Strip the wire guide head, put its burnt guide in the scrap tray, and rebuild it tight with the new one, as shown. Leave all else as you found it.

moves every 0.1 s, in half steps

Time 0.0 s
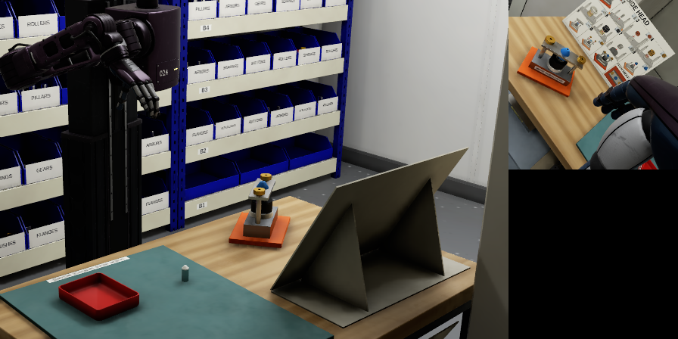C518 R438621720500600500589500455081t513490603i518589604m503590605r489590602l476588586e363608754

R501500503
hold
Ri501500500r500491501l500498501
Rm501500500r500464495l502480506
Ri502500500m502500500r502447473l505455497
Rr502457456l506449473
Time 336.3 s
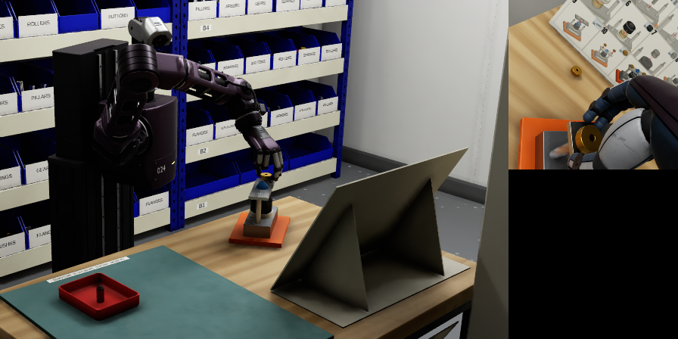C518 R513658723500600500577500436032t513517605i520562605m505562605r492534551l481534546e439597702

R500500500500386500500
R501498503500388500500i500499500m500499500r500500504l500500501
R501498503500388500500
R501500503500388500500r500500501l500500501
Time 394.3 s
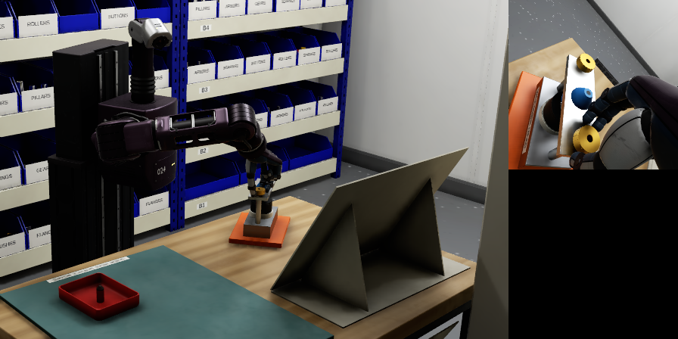C518 R508658697500600500558499582030t512518604i520561605m506561605r492534555l482533550e433628681

Rt500503500i500497500m500496500
Rt500505500i500496500m500495500
Ri500496500m500495500
R499498502500502500500t500499500i500496500m500495500
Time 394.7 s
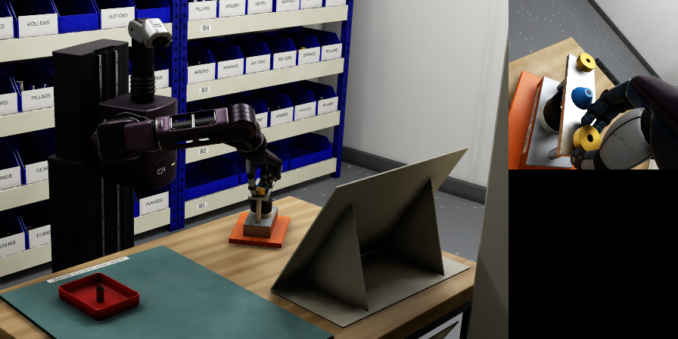C518 R508658697500600500558500581023t512521605i520557605m506556606r492534555l482533550e433628681

R499498502500506500500i500496500m500495500
R499498502498514499500t500499500i500496500m500500499
R499500502498524499500i500495500e479492499
R498500499500552500500t501505499i499499499m499496498
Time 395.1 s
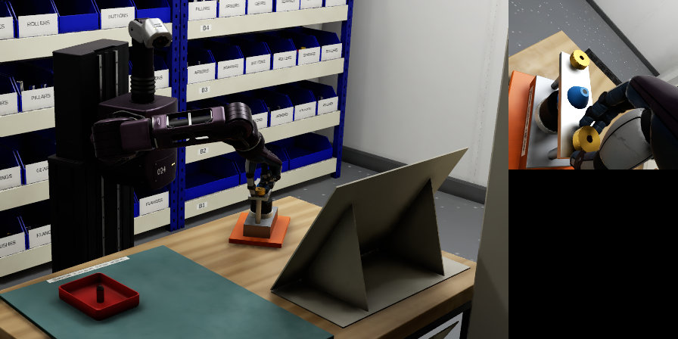C518 R508658697500600500569500573023t512519605i521553606m506556605r492534555l482533550e431628681

R498500499500586500500t501511498i499497499m499493499r500501498l500500498
R498500499500606500500t501514497i498495498m499491498r500500497e444482503
R499498502500610500500t501513497i499492498m500490497
R499498502500610500500t501513496i498491497m500490496r500500498l501500498e482478509
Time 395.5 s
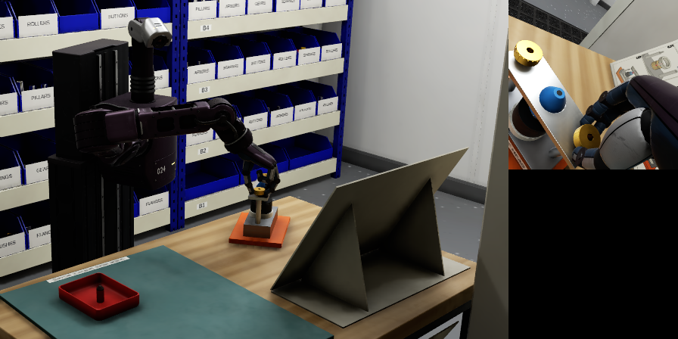C518 R508658696499600500600501508018t512523604i520554605m505554606r492534553l482533548e421624682

R499500502500612500500r500500498
R499498502499612497500r500500498l501500498
R499498502498612499500m500490496r500500498l500500498e541434535
R497498501498612499500e558424547
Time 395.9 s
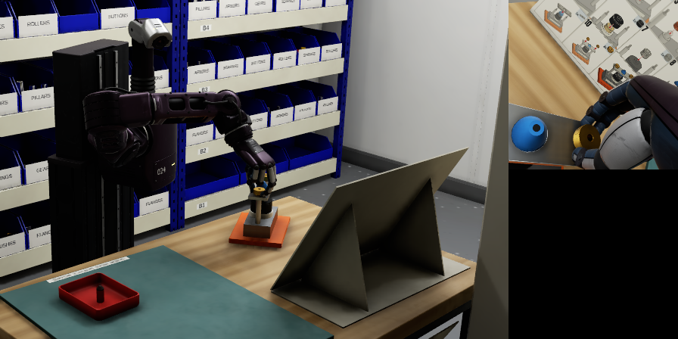C518 R509659696500600501576500435018t512523604i520554605m505554605r492534550l483533546e425615686

R499498504499610502500r500500498l500500498e568410569
R497498503499612502500e577402591
R497498503497608501500e582414603
R497498503497576501500e560446579
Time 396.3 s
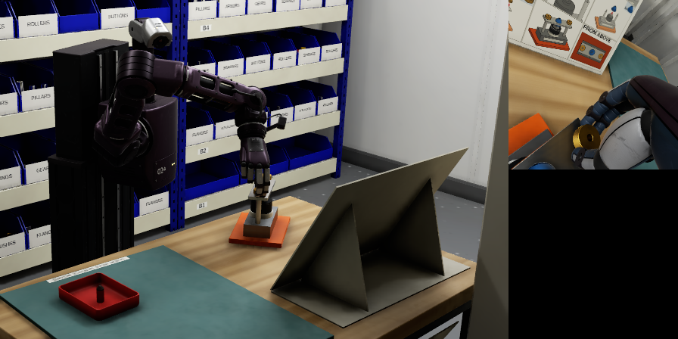C518 R509659696500600500510500400018t513522604i520553605m505554605r492533549l482533544e440597703

R497496503498536499500i499493498r500501499l500501499
hold
hold
R499498504499498502500t500512497i499494498m500492497
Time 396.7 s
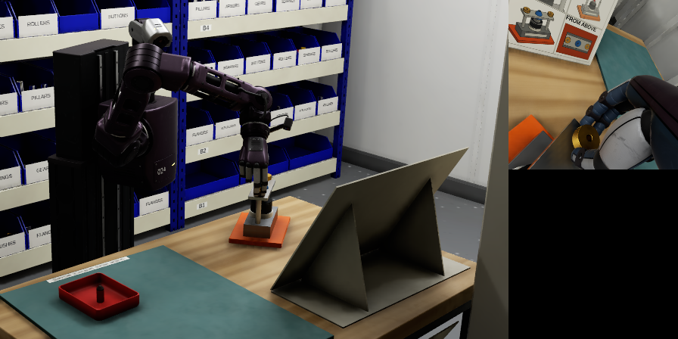C518 R508659696501600500502500400019t513522604i520553605m505553605r492534548l482534543e443594708

R499498504499494502500t500505499i500498499m500497499
R499498504499484502500t500499500i500501500m500501500
R499498504500470500500t500497500i500503500m500503500
R499498504500438500500t500496500i500504500m500504500
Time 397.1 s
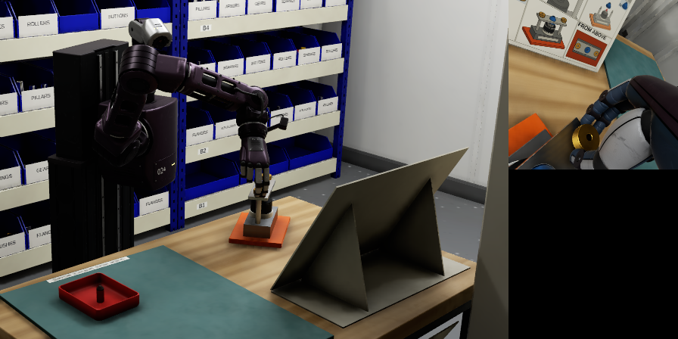C518 R508658696500600500518500402024t513520604i520556605m505556606r492534548l482534543e441595706

R499500504500408500500e426544431
R499500504500392500500t500499500e420584406
R499500502502392501500i500502500m500503500r500500502l500500501e427606408
R502500501500390500500l500499502e439610425
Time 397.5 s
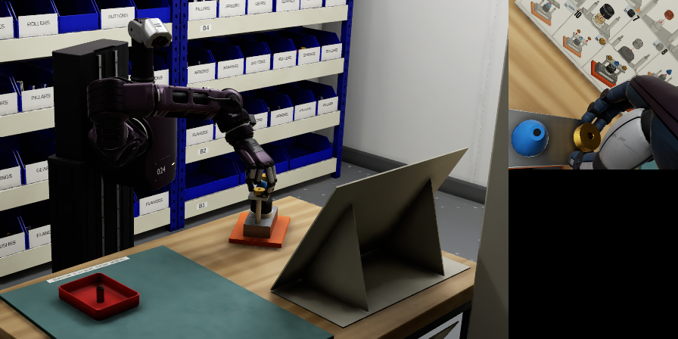C518 R508658696499600500581501441029t513518604i521559605m505560606r492534549l482534544e427609689

R502498501501392498500r500499503l500499503
R499498502500392500500r500499504l500499503
R499500502500390500500i499501500l500500503
R501500503502388501500t499500500r500501503l500500503
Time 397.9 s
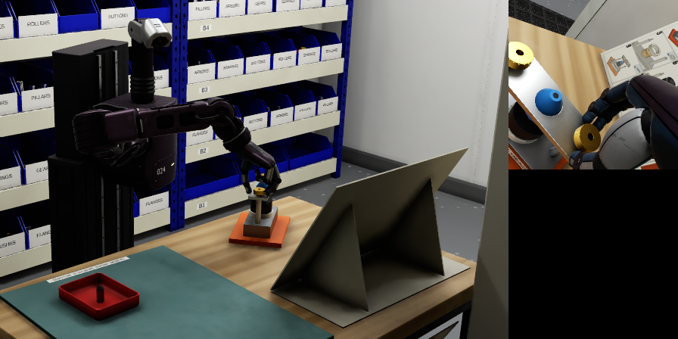C518 R508658696499600499599501515030t513518604i520560605m505561606r492533553l482533548e421624682

R502500501502388501500r499501503l500500503e532524492
R501500503501388498500
R501498504501396498500r500500501e564504504
R501500504501434498500
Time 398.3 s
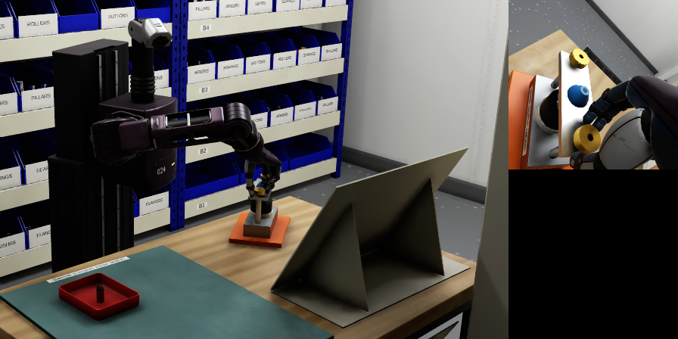C518 R508658696500600500562500579030t512518604i520561605m505561606r492534555l482533550e430628681

R501498503500474500500
hold
hold
Rt500504500i500496500m500494499
hold
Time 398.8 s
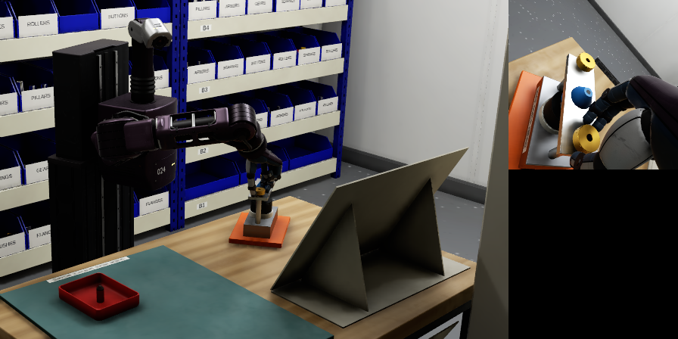C518 R508658696500600500558500582028t512519604i520560605m505560605r492534555l482533550e433628682

R499500504500504500500m500495500
R499500504500506500500t500503500i500496500m500496500
R499498502500514500500t500499500m500501500
R499498502500528500500i500496500m500501500
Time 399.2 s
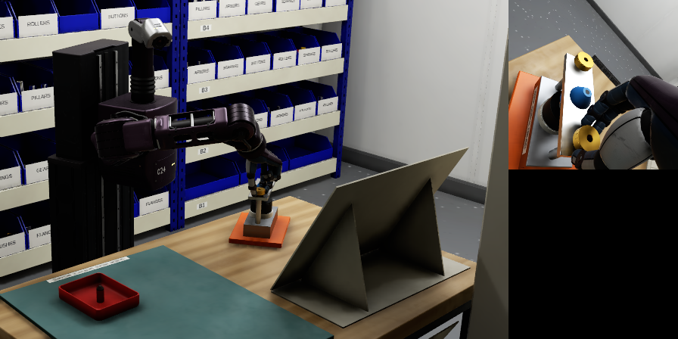C518 R508658696500600500562500578022t512521604i520555605m505555605r492534555l482533550e432628681

R499500502498560499500t501504499i500499500m500497499
R497500501498592499500t502513497i499495499m500493498r500500498l501500498e441486499
R497500501500606500500t502517496i499493498m499491497
R499498502500608500500t502517495i499491497m499490496r500500497
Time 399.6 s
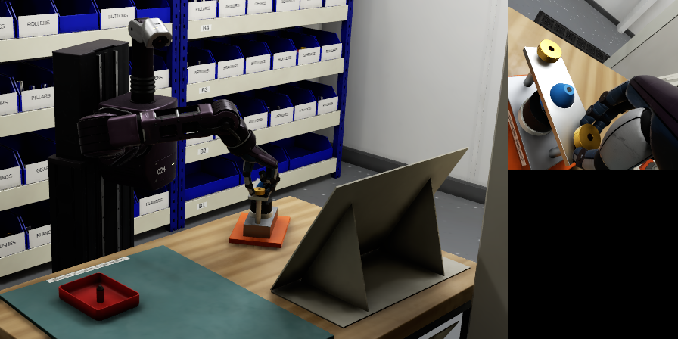C518 R508659696500600500595501532019t512523604i520555605m505556605r492534554l482533549e422625681

R499498502500610500500t503518494i498489496m499488495l501500498e486476510
R501498503498612499500t503520493i498488496m500487495r500500498
R499498502498612499500t503523491i498487495m500486494r500500498l500500498
R499498502498612499500r500500498l500500498e545434536
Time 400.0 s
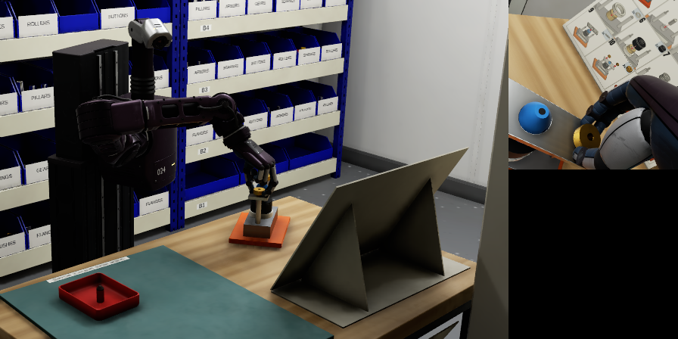C518 R508659696499600500590501456018t512524604i520554605m505555605r492534551l483533546e423618684

R499498502501610498500r500500498e559424549
R499498502500610500500r500500498l500500498e568408573
R499498502500612500500e580404594
R499498502498604499500e578422600
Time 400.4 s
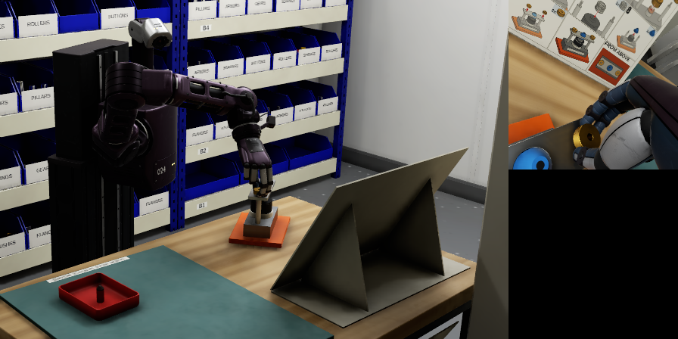C518 R508659696500600501531501405018t512524604i520554605m506554605r492534549l482533544e437600699

R497496501498566499500i498488496r499501499l500501499
R497496501498526499500
hold
hold
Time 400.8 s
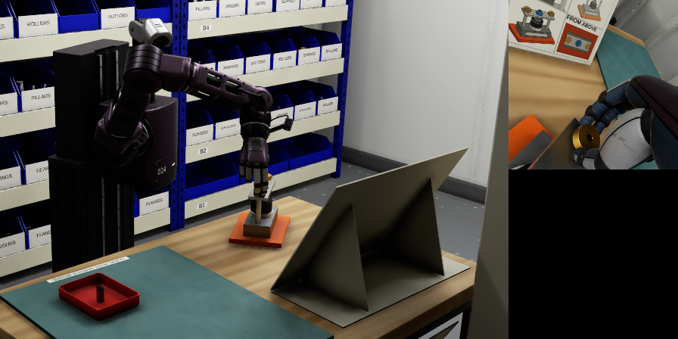C518 R508659696500600500502500400018t512523604i521553605m506554605r491535548l482534543e443595707

R499498504500500500500i497489496m499488495r500501499l500501499
hold
hold
hold
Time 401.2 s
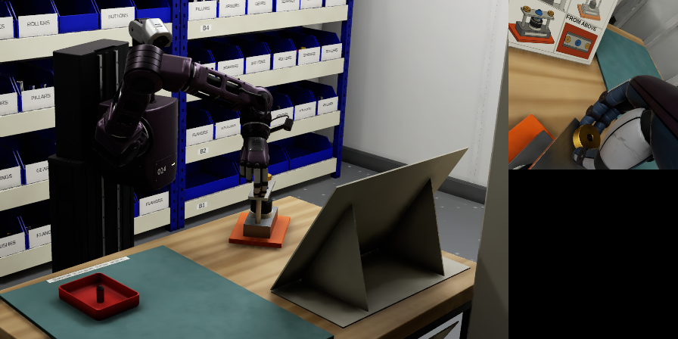C518 R508659696500600500501500400018t512523604i520553605m505554605r491535547l482535543e444595707

R499498504500500500500
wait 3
Rt504523492i498489496r500501500
R497498501500498500500t502511497i499495499m500494498
R497498501500494500500t500499500i500501500m500501500r500499500
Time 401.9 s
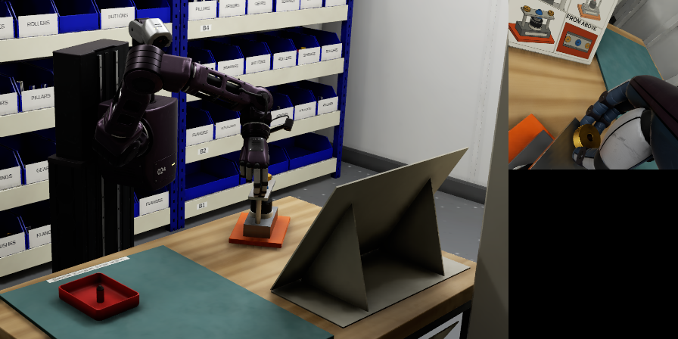C518 R508659696500600500502500400018t512523604i520554605m505554605r492536547l482535542e444595707

R497498501500484500500t499498500i500502500m500502500r500499500
R499498502500468500500t499496500i500504500m500504500e475500487
R499498502500438500500i500504500m500504500
R499498504500408500500e427544434
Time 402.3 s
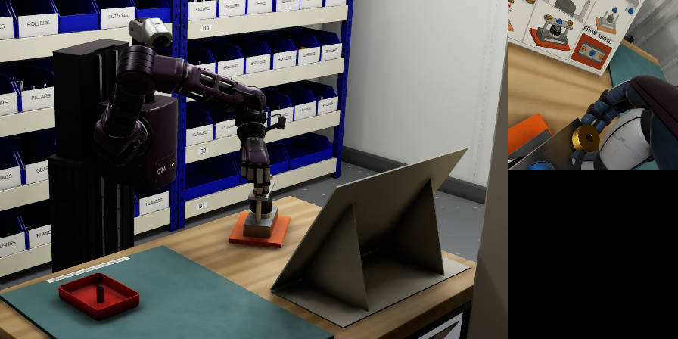C518 R508659696500600500526500403026t512519604i520558605m505558605r492535547l482535542e438596703

R499500504500394500500t500499500m500503500r500500501l500500502e418582410
R499500502500390500500i500501500r500499505l500499503e427606408
R501500503500390500500t501500500i500501500m500501500l500498505e441612423
R502498501501390498500l500499503
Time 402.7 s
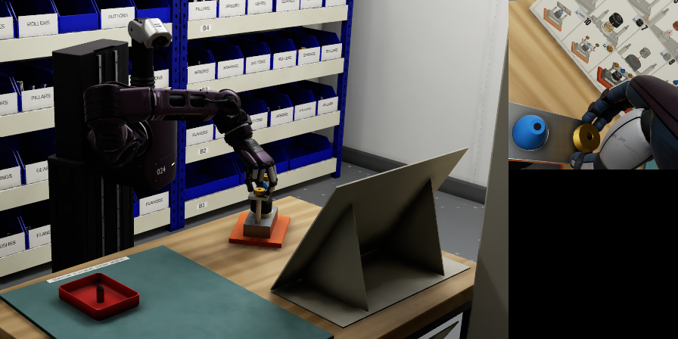C518 R508658697499600500587501450029t512518604i520560605m505561605r492534551l482534546e424615686

R500500500501392498500r500500502l500500503
R499500502501390498500r500500502
R499500502500388500500
R501498503502388501500r500500502l501500501e532520494
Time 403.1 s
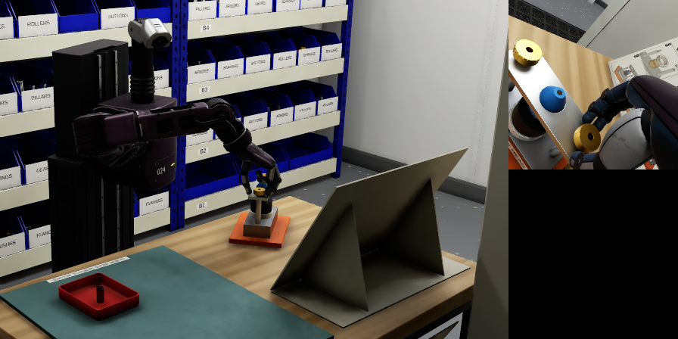C518 R508659696500600499597501526030t513518604i520560605m505561605r492534554l481534548e422626681

R501498503502390501500
R501498503501396498500e564504504
R501500503501434498500r500500501l500499501
R501500504500472500500
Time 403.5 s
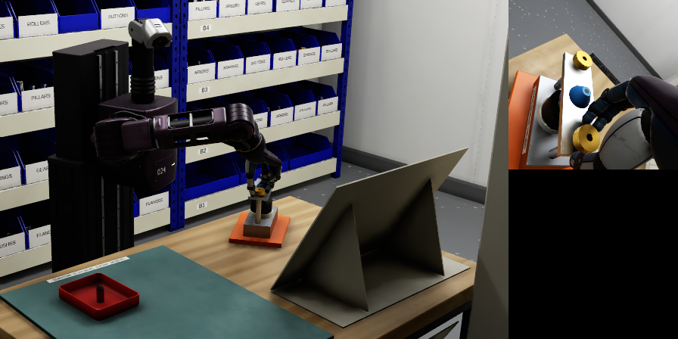C518 R508658696501600500560499580030t513518604i520560605m505561605r492534555l482533549e432628681

hold
hold
Rt500504500i500496500m500495500
R499498502500502500500
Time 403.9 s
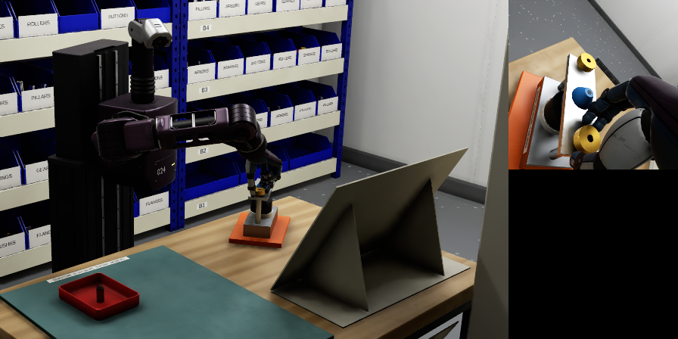C518 R508659697500600500558500582028t513519604i520559605m505560605r492534556l482533550e433628682

R499498502500504500500i500495500m500495500
R499498502498506499500t500499500i500495500m500495500
R499500502498514499500i500495500m500499500
R499500502500524500500i500499500m500499499
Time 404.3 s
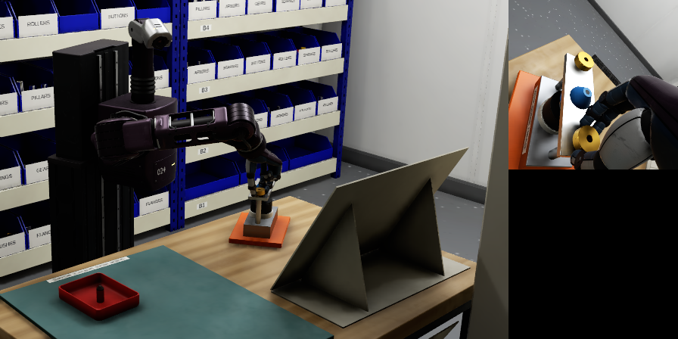C518 R508658697500600500562500578022t512520604i520554605m505555606r492534556l482533550e432628681

R499500502500538500500t501510498i499496498m500495497r500500499l500500499
R500500500500550500500t502520495i498492497m499490496r500500497l501500498
R500498500500554500500
R500498500500556500500i498491497l501500498e466488501
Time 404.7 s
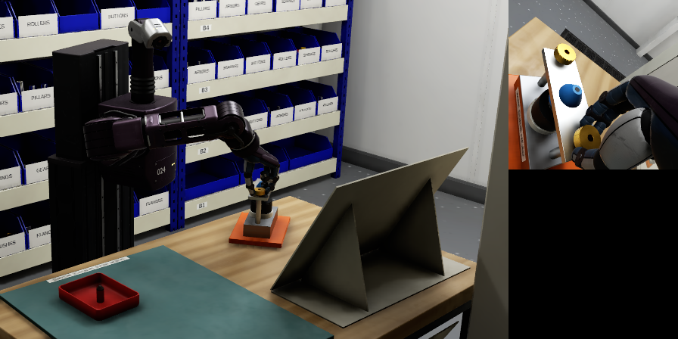C518 R508659697500600500584500555019t513523604i520554605m505555605r492534553l482533548e426627681

R499498502500554500500t501516495m500490496r500500498l501500498
R499498502500554500500t501517495m500490496r500500498
R500498500500556500500t501520493i498489496m500488495r500500498l500500498
R500498500498556499500t501522492i498488496m500487495r500500498l500500498
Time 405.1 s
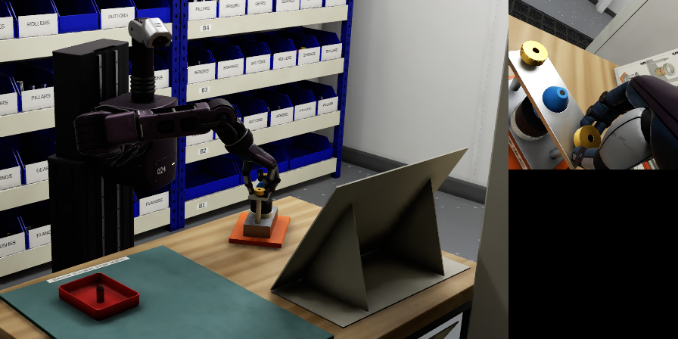C518 R508658697500600500598500519018t513523604i520553605m505554605r492534551l483533546e421625681

R500498500498556499500t501523491i498487496m500486494r500500498
R500498500500554500500r500500498l500501498
R500498500500554500500r500501498
R498498499500556500500
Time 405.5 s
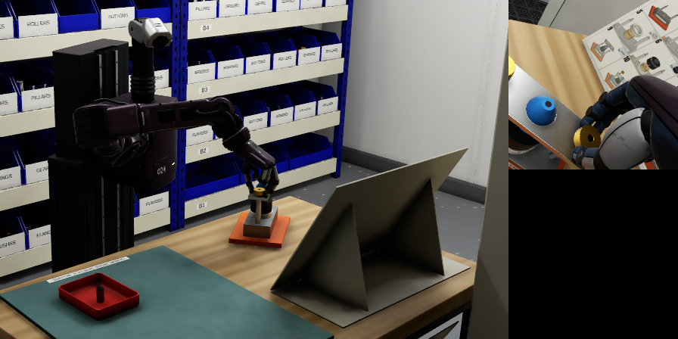C518 R508659697500600500598500479018t513523604i520553605m505554605r492534549l482534544e421621683

R498498499500556500500
R498498499500556500500
R498498499499556502500r499501499l500501499
R498498499499556502500e530460525
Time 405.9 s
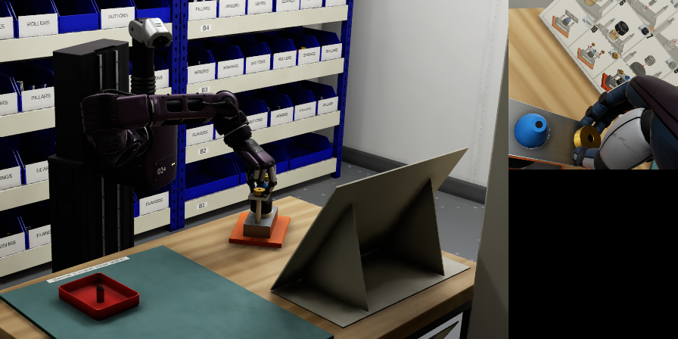C518 R509658697501600500582500443018t512523604i520553605m505555605r492535548l482534543e425616686

R496498499499556502500
R496498499499556502500
R496500499499556502500e539454536
R496500501499558502500e538440551
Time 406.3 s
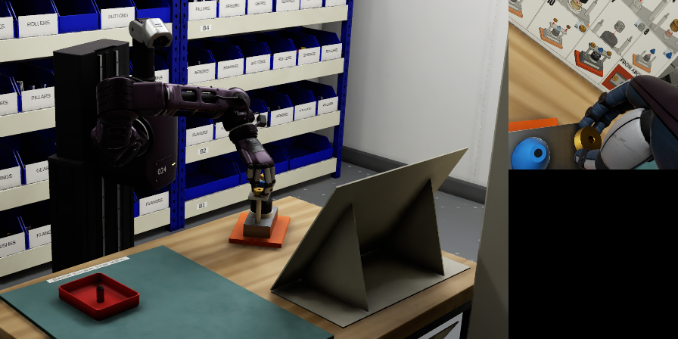C518 R509659696501600500554500416018t509523604i520552605m505554605r491535547l482535543e432607692

R493498502499558502500t506524491i498490496r500501500e539440559
R496498501499558502500e542452556
R496498501499558502500e544462552
R495498503499552502500t510524492e542468552
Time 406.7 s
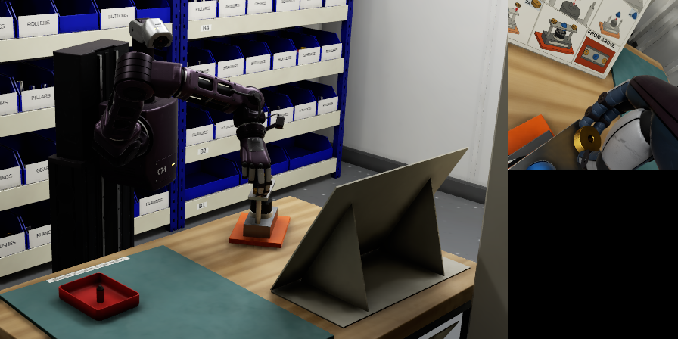C518 R509659696501600500518500402017t506523603i521551605m505554605r491536547l482535543e440597703

R495498503499534502500
Rt513524492
hold
R497498503500498500500
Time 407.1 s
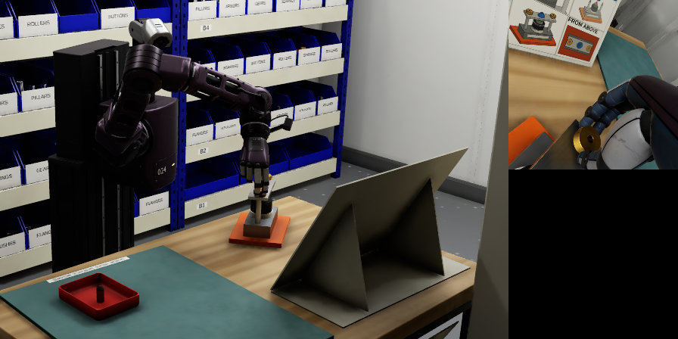C518 R509659696501600500503500400017t507523603i521551605m505554605r491536547l482535543e443595707

Rt513525491
hold
Rt514525491i497489496
hold
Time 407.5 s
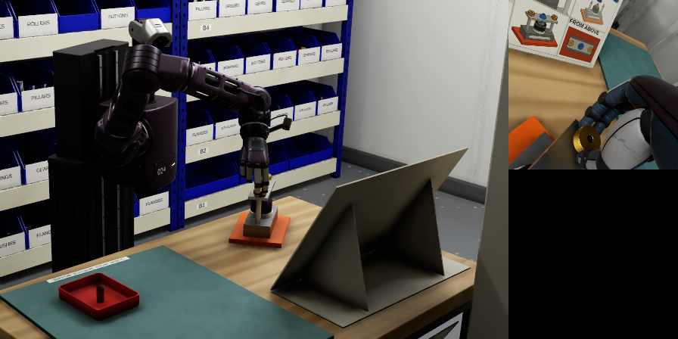C518 R509659696501600500505499400017t508523604i521552605m505554605r491536547l482535543e443595707

Rt508514496i498494498m499492497
Rt500502500i500499500m500499500
Rt499498500i500502500m500502500
Rt499496500i500504500m500504500
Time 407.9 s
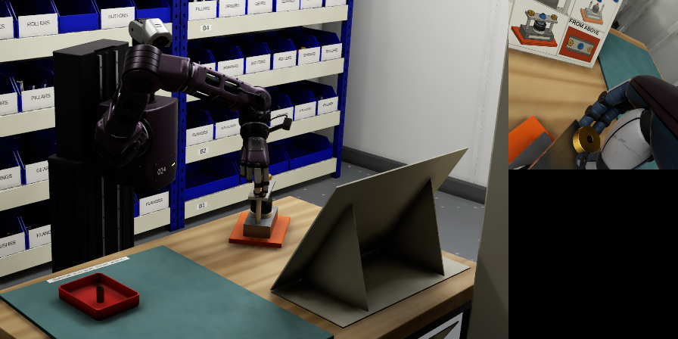C518 R509658696501600500504499400021t507521604i521554605m505556605r491536547l482535543e443595707

Rt501492500i500510500m500509500r500500501l500500501
Rt503481500i501523500m500520500l500499503
Rt504484500i500519500r500498505l501498505
Rt504490500r500499503l500499504
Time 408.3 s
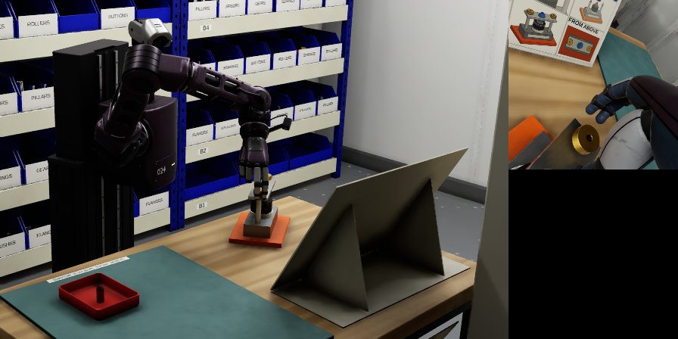C518 R508658696501600500504500400057t510504604i521575605m505574606r491535551l482533546e443595707

Ri499503500r500497504l500500503
Ri499500500r500498503l500500502
Rt502499500
hold
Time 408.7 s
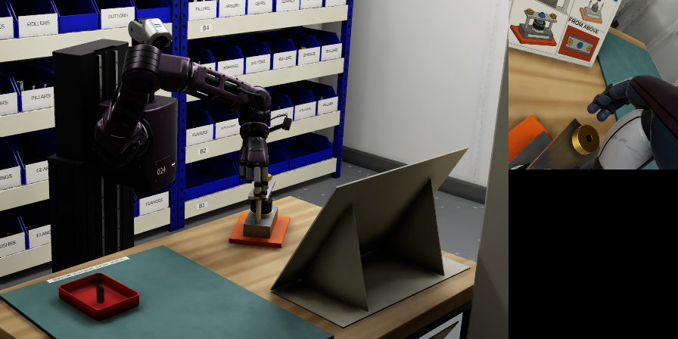C518 R508658696501600500504500400059t512504604i520575605m505576605r492533554l482533549e443595707

R501486503500494500500r500501501l500500501
R501460503499480502500
R499430504501464503500r500501501
R492410504501456503500e445488494
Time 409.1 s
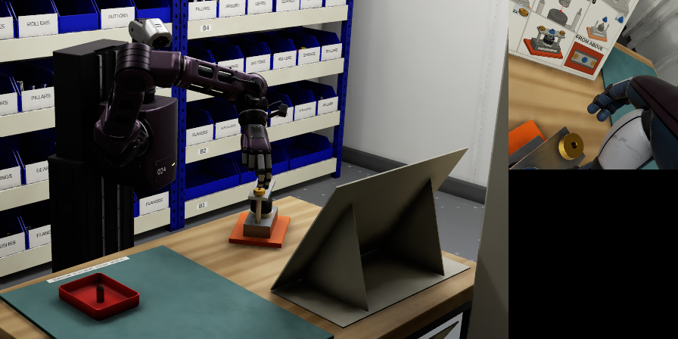C518 R508649696500600500522500402060t513503604i520575605m505576605r492534555l482533550e438594706

R482400509500450500500e432488496
R466406518500450500500t499500500l501500500e424492494
R451418526500448500500e417500489
R442438529500448500500e417510483
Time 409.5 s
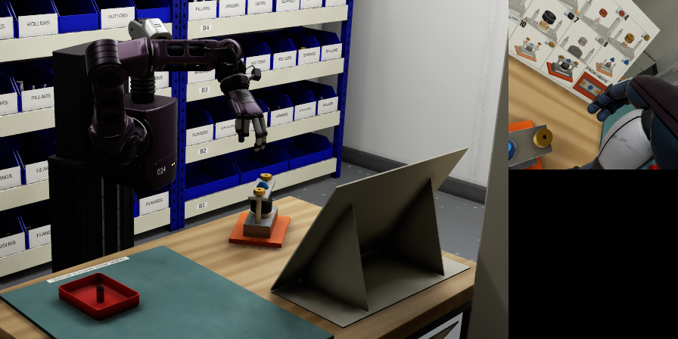C518 R501630700500600500555500417060t512503604i520575605m505576605r492534555l482533550e423592705

R446466528500454500500
R457496522499464502500
R474514515499476502500
hold
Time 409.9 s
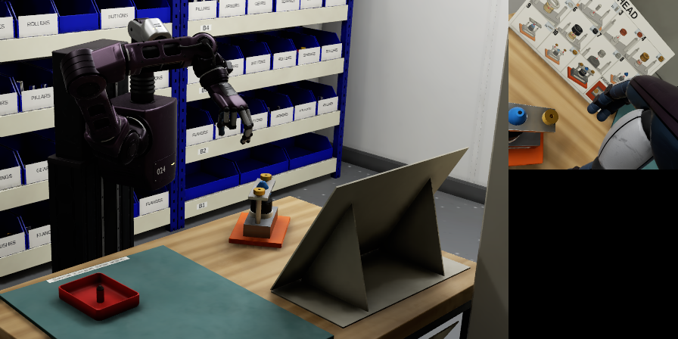C518 R493630703500600499573500432060t512503604i520575605m505576605r492534555l482533550e412597700

hold
R501500503
hold
hold
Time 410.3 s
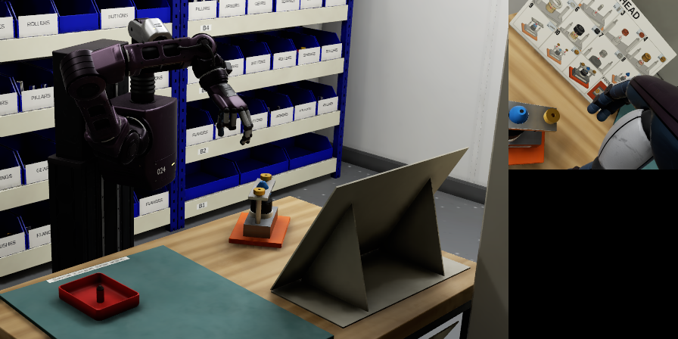C518 R493630703499600500573500432060t512503604i520575605m505576605r492534555l482533550e411598699

hold
hold
hold
hold
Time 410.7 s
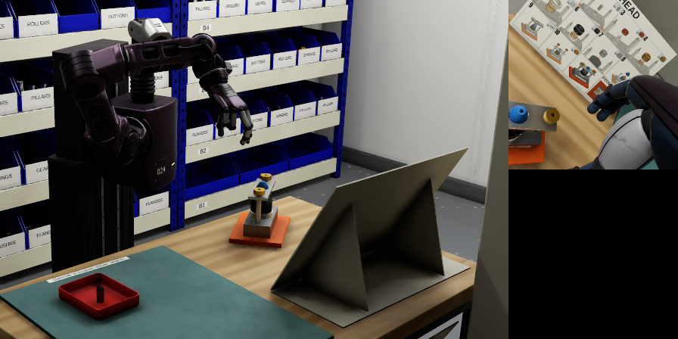C518 R493630703499600500573500432060t512503604i520575605m505576605r492534555l482533550e411598699

hold
hold
hold
hold
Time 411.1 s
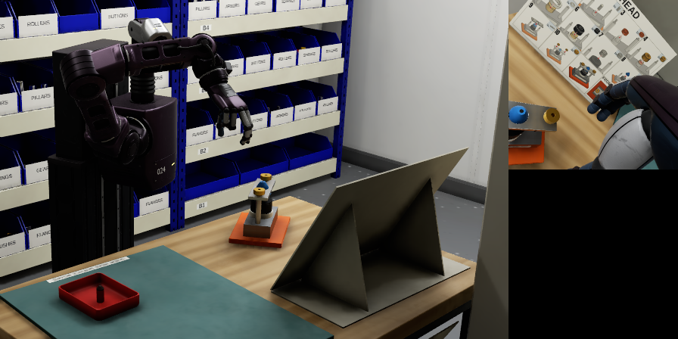C518 R493630703499600500573500432060t512503604i520575605m505576605r492534555l482533550e411598699

done
